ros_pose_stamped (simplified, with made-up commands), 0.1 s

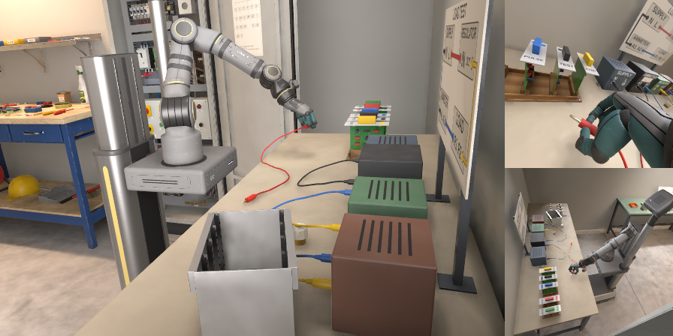R 448 170 89, 23 27 -93, 74 -67 -1, 1, tips 15 28 90, 16 46 91, 5 38 53. Base. Camera 684 -1079 372, -32 90 -31, 95 32 -7
pose: {position: {x: 0.4479, y: 0.1698, z: 0.0895}, orientation: {x: -0.898, y: -0.400, z: -0.163, w: 0.078}}
gripper: {position: 0.0015}
thumb: {thumb_x: 0.0150, thumb_y: 0.0280, thumb_z: 0.0898}
index: {index_x: 0.0156, index_y: 0.0464, index_z: 0.0913}
middle: {middle_x: 0.0053, middle_y: 0.0378, middle_z: 0.0527}
base: {forward: 0.0000, left: 0.0000, turn_left: 0.000}

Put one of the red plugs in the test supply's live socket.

pose: {position: {x: 0.4660, y: 0.1074, z: 0.0843}, orientation: {x: -0.933, y: -0.315, z: -0.166, w: 0.059}}
gripper: {position: 0.0000}
thumb: {thumb_x: 0.0164, thumb_y: 0.0395, thumb_z: 0.0838}
index: {index_x: 0.0181, index_y: 0.0344, index_z: 0.0838}
middle: {middle_x: 0.0053, middle_y: 0.0383, middle_z: 0.0512}
base: {forward: 0.0001, left: 0.0000, turn_left: 0.000}
